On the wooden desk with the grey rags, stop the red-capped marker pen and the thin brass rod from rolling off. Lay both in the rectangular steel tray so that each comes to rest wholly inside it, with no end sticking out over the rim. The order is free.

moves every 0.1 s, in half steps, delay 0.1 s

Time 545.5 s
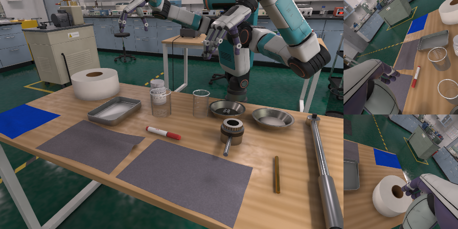C528 R452531523500600500405500470093t515490622i521603619m504605623r487605619l472601598e482513607 L534539425500600500595500530093t515510622i521397619m504395623r487394619l472398598e612551437

hold
Lm500501500
Li498500500m500515501r500508502l500502501
Li496500500m500539494r500536501l501519507
Li495500499m501558477r501558485l504543503
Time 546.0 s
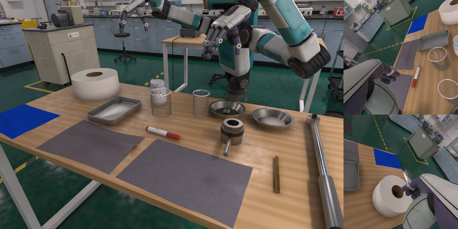C528 R452531523500600500405500470093t515490622i521603619m504605623r487605619l472601598e482513607 L534539425500600500595500530093t515510622i521397619m504398623r487396620l472399599e612551437

Lm502553465r503562465l509561482
Lm502532470r504541461l509550468
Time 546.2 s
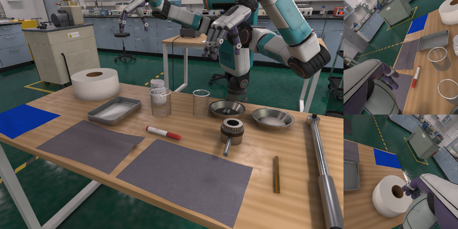C528 R452531523500600500405500470093t515490622i521603619m504605623r487605619l472601598e482513607 L534539425500600500595500530081t515510622i518397619m504431618r487427621l473417605e612551437

Lr503518471l507528470
Lm501503493r501505486l503508483
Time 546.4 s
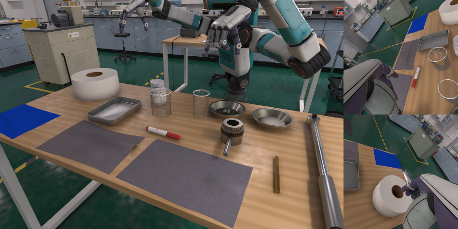C528 R452531523500600500405500470093t515490622i521603619m504605623r487605619l472601598e482513607 L534539425500600500595500530067t515510622i516397619m505460594r490463593l479459589e612551437

Ll502502494
L503504496500494500500t500496500i500503501r500501497l501501497
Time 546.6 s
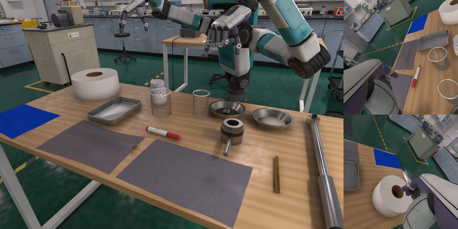C528 R452531523500600500405500470093t515490622i521603619m504605623r487605619l472601598e482513607 L534539425500600500595500530065t515510622i516397619m506463588r491468581l481467574e612551437

L506510487500486500500t500493500i499506502
R502498500 L512520478500478500500t500490500i499509503l501500499
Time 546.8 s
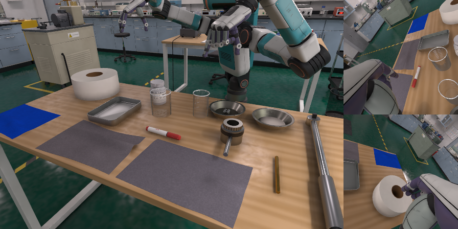C528 R452531523500600500405500470093t515490622i521603619m504605623r487605619l472601598e482513607 L534540425500600500595500532064t515509622i516397619m506463587r491468579l481467572e612551437

R502498500 L515526470500470500500t500489500i499510503r500500499
L516530466500464500500t500489496i500510498
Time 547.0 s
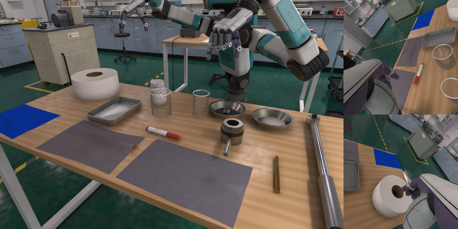C528 R452531523500600500405500470093t515490622i521603619m504605623r487605619l472601598e482513607 L535542422500600500592500539056t515503622i515402620m506463587r491469579l481468571e612554437

L516530466500464500500t500488489i500511491
L516530466500464500500t500490487i501511486
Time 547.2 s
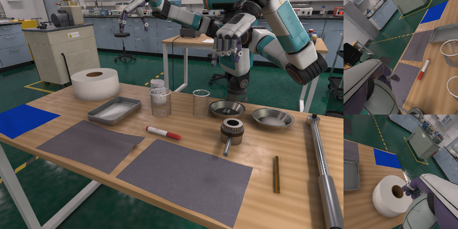C528 R452531522500600500405500470093t515490622i521603619m504605623r487605619l472601598e482513607 L537545418500600500586500551046t515497622i515409622m506463587r491469578l482468571e611558438

L516532466500464500500t501491489i502510486
L516532466500464502500t501492492i501510491
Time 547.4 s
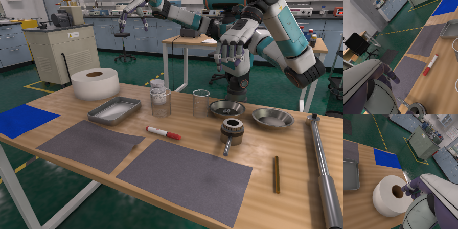C528 R452531522500600500405500470093t515490622i521603619m504605623r487605619l472601598e482513607 L538548415499600501578500562034t515489613i515416614m506463587r491469578l482468571e612561439

L516530466500462502500t501491495i501510496e509520508
L516530466500462500500t501490496i501509499e517508507
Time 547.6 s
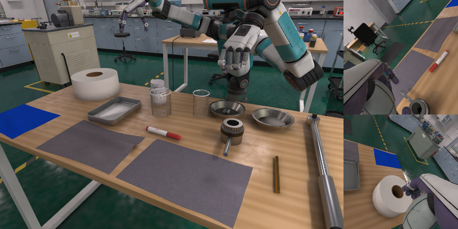C528 R452531522500600500405500470093t515490622i521603619m504605623r487605619l472601598e482513607 L540552411499600501569501573026t516484608i517422607m506463587r491469578l482468571e612565439

L516530466500464500500t500497499i501504499r500500499e517504505
L516530466500464502500t501491497i502510496m500502497r500501496l501501497
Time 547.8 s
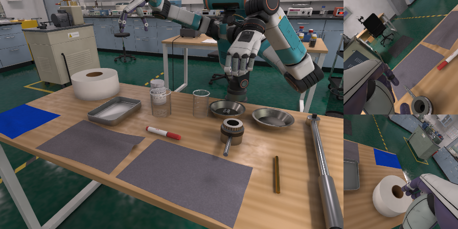C528 R452531522500600500405500470093t515490622i521603619m504605623r487605619l472601598e482513607 L541555407498600501557500582018t517478605i517428606m506463587r491469578l482468571e613566440

L516530464500464502500t500500499i500502500m499500500r500500499l501500500
L518530466500464502500t501497500m500500501
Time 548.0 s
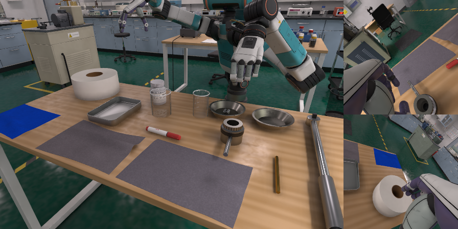C528 R452531522500600500405500470093t515490622i521603619m504605623r487605619l472601598e482514607 L543559403497600501546501589014t517476604i518431605m507464586r491469578l482468570e615567441

L518530466500464502500t500498500i500502500m500500501l500499501
L516532466500464500500t501491497i502510496m500501496r500501496l501500497
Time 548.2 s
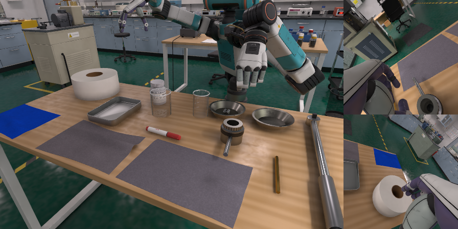C528 R452531522500600500405500470093t515490622i521603619m504605623r487605619l472601598e482513607 L545562399496600500533501594011t517474604i518433605m506464586r491469577l482468570e615568441

L514532466500464500500t500499500i500499500m500499500r500500501l500500501
L516530466500464502500t500502501m500499501r500500501
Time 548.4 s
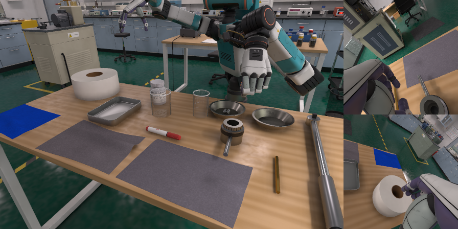C528 R452531522500600500405500470093t515490622i521603619m504605623r487605619l472601598e482513607 L547566395496600500520501598006t517471603i518436604m506464586r491469577l482468569e615569441

L516530466500464502500l500499502
L516530466498464502500l501499501
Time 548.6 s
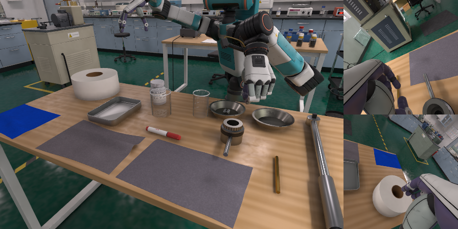C528 R452531522500600500405500470093t515490622i521603619m504605623r487605619l472601598e482513607 L548569392495600500506500600006t518470603i518435604m506464586r491469577l481468570e615569442

L516530466498464500500t500501500
L518532466500464500500e499486496
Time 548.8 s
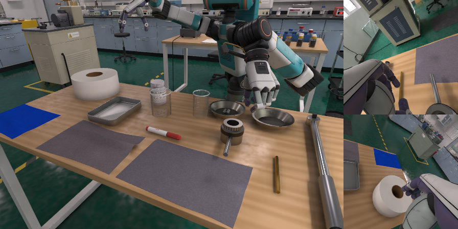C528 R452531522500600500405500470093t515490622i521603619m504605623r487605619l472601598e482513607 L550573388495600499492501600010t517472604i518432605m506463587r491469578l481468570e615569441

L516532466500464502500
L515532468498464502500
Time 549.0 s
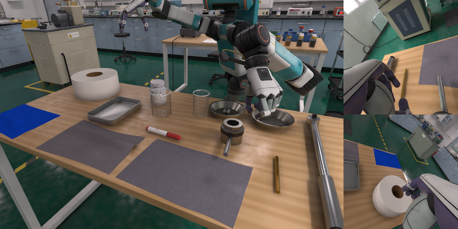C528 R452531522500600500405500470093t515490622i521603619m504605623r487605619l472601598e482513607 L551576384495600498479501598010t517473604i518432605m506463587r491469578l482467570e615568441

L515530468498464500500
L516530466500462500500
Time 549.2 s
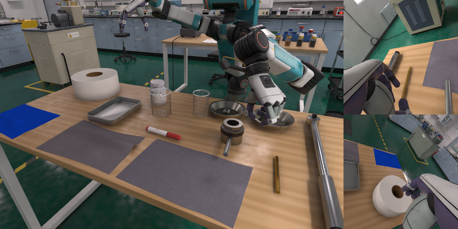C528 R452531522500600500405500470093t515490622i521603619m504605623r487605619l472601598e482513607 L553580380494600497466501594010t517473604i518432605m506463587r491469578l482467570e614567441

L516532466500462502500
L516532466498464502500
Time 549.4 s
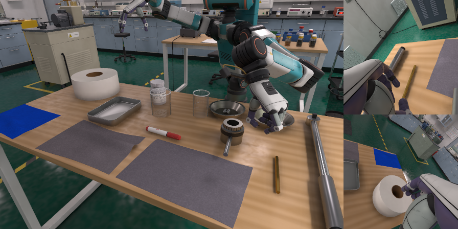C528 R452531522500600500405500470093t515490622i521603619m504605623r487605619l472601598e482513607 L555584376495600497452501588010t517473604i518432605m506463587r491469578l482467570e612565440

L515532468498464500500
L515528468500464500500
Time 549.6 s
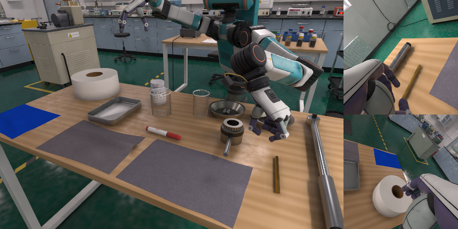C528 R452531522500600500405500470093t515490622i521603619m504605623r487605619l472601598e482513607 L556588373495600496441501581010t517473604i518432605m506463587r491469578l482467570e611563439

L515528468500464502500
L515528468500464502500
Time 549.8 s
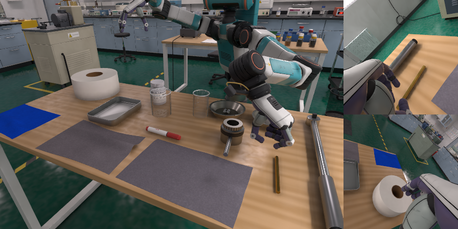C528 R452531522500600500405500470093t515490622i521603619m504605623r487605619l472601598e482513607 L558591369496600495430501571010t517473604i518432605m506463587r491469578l482467570e608561438

L513530468500464500500
L511526471498468500500
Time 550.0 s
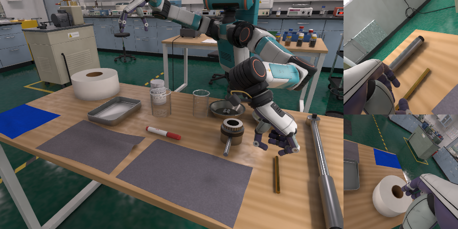C528 R452531522500600500405500470093t515490622i521603619m504605623r487605619l472601598e482513607 L560594365496600495421500561010t517473604i518432605m506463587r491469578l482467570e603563437

L510522477498472500500
L509516483500478500500
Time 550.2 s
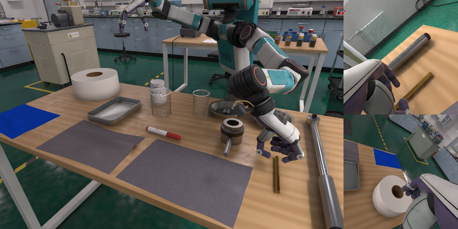C528 R452531522500600500405500470093t515490622i521603619m504605623r487605619l472601598e482513607 L561597362496600494414500551010t517473604i518432605m506463587r491469578l482467570e597565437

L506512487500484500500
L503508492498490500500
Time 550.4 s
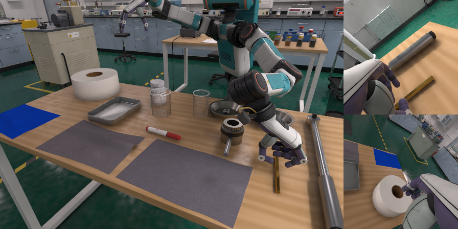C528 R452531522500600500405500470093t515490622i521603619m504605623r487605619l472601598e482513607 L562599360497600494410500543010t517473604i518432605m506463587r491469578l482467570e592565437

hold
hold
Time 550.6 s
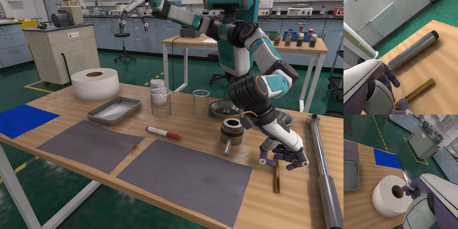C528 R452531522500600500405500470093t515490622i521603619m504605623r487605619l472601598e482513607 L562600359497600494408500539010t517473604i518432605m506463587r491469578l482467570e590566437

L500498500500500500500
hold
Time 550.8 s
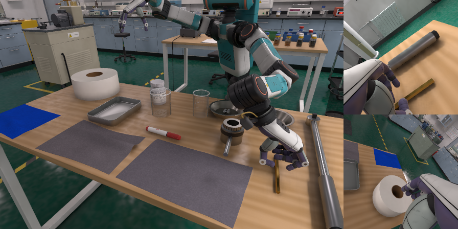C528 R452531522500600500405500470093t515490622i521603619m504605623r487605619l472601598e482513607 L562600359497600493408500538010t517473604i518432605m506463587r491469578l482467570e590566437

hold
L502502502
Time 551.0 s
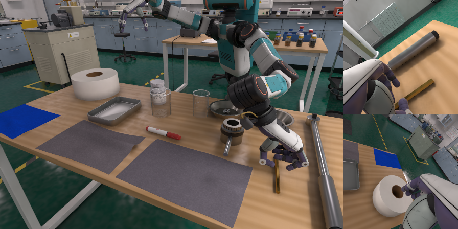C528 R452531522500600500405500470093t515490622i521603619m504605623r487605619l472601598e482513607 L562600359497600493408500538010t517473604i518432605m506463587r491469578l482467570e589566437

L502506502
L502506502
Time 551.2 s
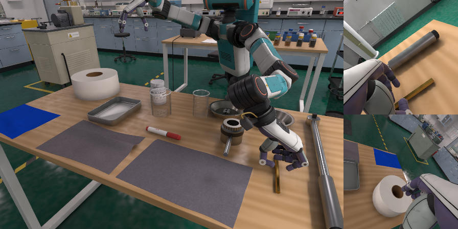C528 R452531522500600500405500470093t515490622i521603619m504605623r487605619l472601598e482513607 L562601359498600493408500538010t517473604i518432605m506463587r491469578l482467570e590566437

L499506504
L499506504
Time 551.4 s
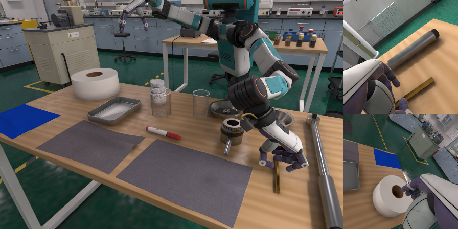C528 R452531522500600500405500470093t515490622i521603619m504605623r487605619l472601598e482513607 L562602359497600493408500538010t517473604i518432605m506463587r491469578l482467570e590566437

L499506504
L500508502
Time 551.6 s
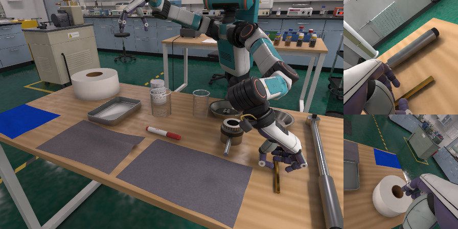C528 R452531522500600500405500470093t515490622i521603619m504605623r487605619l472601598e482513607 L562602360498600493408500538010t517473604i518432605m506463587r491469578l482467570e590567438

L500510500
L502510500
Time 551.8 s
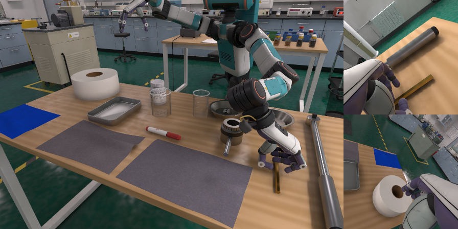C528 R452531522500600500405500470093t515490622i521603619m504605623r487605619l472601598e482513607 L562603360497600493408500538010t517473604i518432605m506463587r491469578l482467570e590567438

L502510500
L500510500
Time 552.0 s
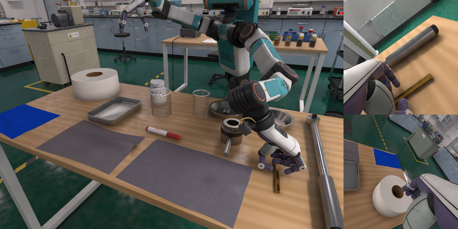C528 R452531522500600500405500470093t515490622i521603619m504605623r487605619l472601598e482513607 L562605360498600493408500538010t517473604i518432605m506463587r491469578l482467570e590567438

L500510500
L500510502
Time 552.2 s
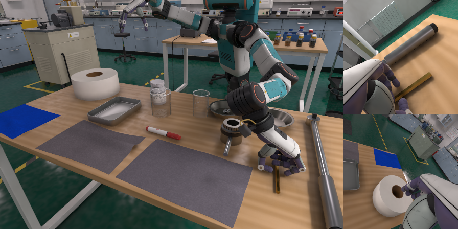C528 R452531522500600500405500470093t515490622i521603619m504605623r487605619l472601598e482513607 L562606360497600493408500538010t517473604i518432605m506463587r491469578l482467570e590568438

L500510502
L500498500
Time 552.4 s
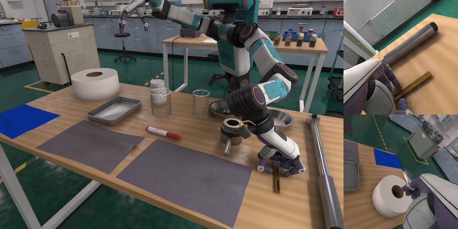C528 R452531523500600500405500470093t515490622i521603619m504605623r487605619l472601598e482513607 L562607360498600493408500538010t518473604i518432604m506463587r491469578l482467570e590568438

Li499499501
hold
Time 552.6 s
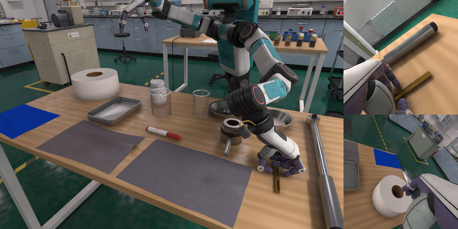C528 R452531522500600500405500470093t515490622i521603619m504605623r487605619l472601598e482513607 L562606360497600493408500538010t517473604i518432605m506463587r491469578l482467570e590568438

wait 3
Lt500498500i500502500
Lt500495500i501504500
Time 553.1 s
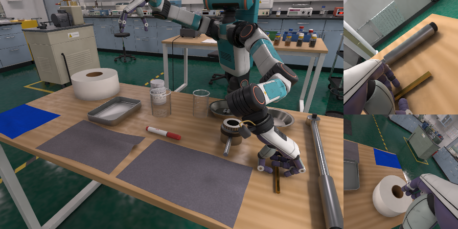C528 R452531522500600500405500470093t515490622i521603619m504605623r487605619l472601598e482513607 L562606360498600493408500538010t517473604i517432605m506463587r491469578l482467570e590568438

hold
Li501505500
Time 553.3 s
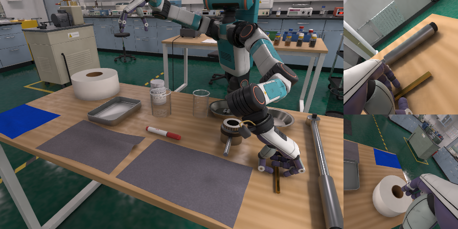C528 R452531522500600500405500470093t515490622i521603619m504605623r487605619l472601598e482513607 L562606360497600493408500538006t517470604i518434605m506463587r491469578l482467570e590568438

Lt500498500i500505499
Li500505499
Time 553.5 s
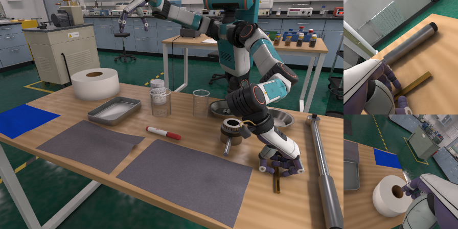C528 R452531522500600500405500470093t515490622i521603619m504605623r487605619l472601598e482513607 L562606360497600493408500538003t517468604i519437605m506463587r491469578l482467570e590568438

Lt500498500i500505499
Lt500497500i501505499
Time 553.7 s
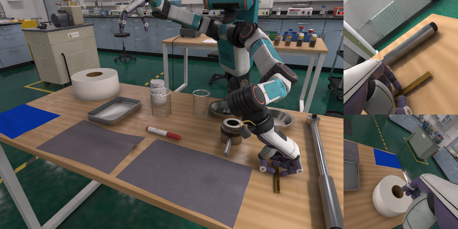C528 R452531522500600500405500470093t515490622i521603619m504605623r487605619l472601598e482513607 L562606360497600493408500538001t517467604i519440604m506463587r491469578l482467570e590568438

Lt500497500i501504499
Lt500496500i501505499
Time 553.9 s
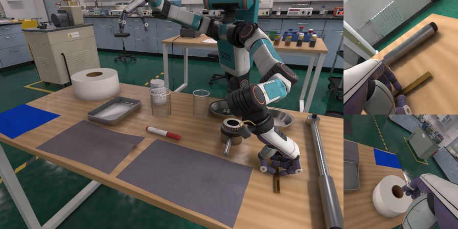C528 R452531522500600500405500470093t515490622i521603619m504605623r487605619l472601598e482513607 L562606360497600493408500538000t517465604i519443604m506463587r491469578l482467570e590568438

Lt500496500
Lt500499500i500501500
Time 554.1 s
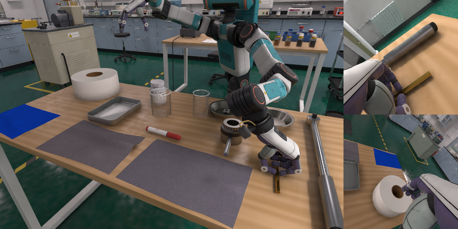C528 R452531522500600500405500470093t515490622i521603619m504605623r487605619l472601598e482513607 L562606360497600493408500538000t517464604i520444603m506463587r491469578l482467570e590568438

Lt500499498i500502498m500501499r500500498l501500499
Lt501498497i501503497m500502496r500501496l501501496
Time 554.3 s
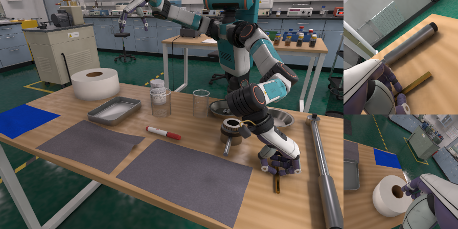C528 R452531522500600500405500470093t515490622i521603619m504605623r487605619l472601598e482513607 L562606360497600493408500538000t517463605i519445604m506463587r491469578l482467570e590568438

hold
Lt501496498i501504498m500502496r500501496l501501496
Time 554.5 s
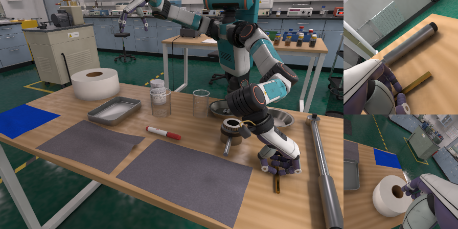C528 R452531522500600500405500470093t515490622i521603619m504605623r487605619l472601598e482513607 L562606360497600493408500538000t518463603i520445602m506465584r492469576l482468568e590568438

Lm500502496r500501496l501501496
Lt500496498i500505498m500502496r500501496
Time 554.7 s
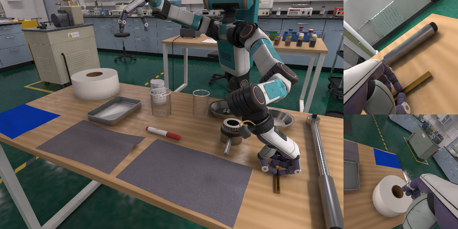C528 R452531522500600500405500470093t515490622i521603619m504605623r487605619l472601598e482513607 L562606360497600493408500538000t518462603i520445603m506466582r492470574l482469566e590568438

Lm500501496r500501496l501500496
L500498502m500501496r500501496l501500496
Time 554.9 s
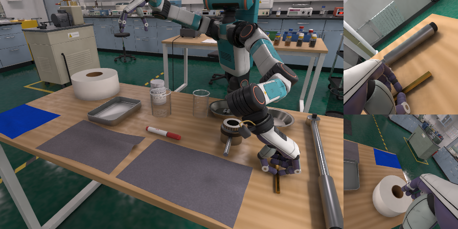C528 R452531522500600500405500470093t515490622i521603619m504605623r487605619l472601598e482513607 L562606360497600493408500538000t518462604i519445603m506467580r492470572l483469563e590568438

L497490504500502500500m500501496r500501496l501500496
L493480507500504500500m500501496r500501496l501500496
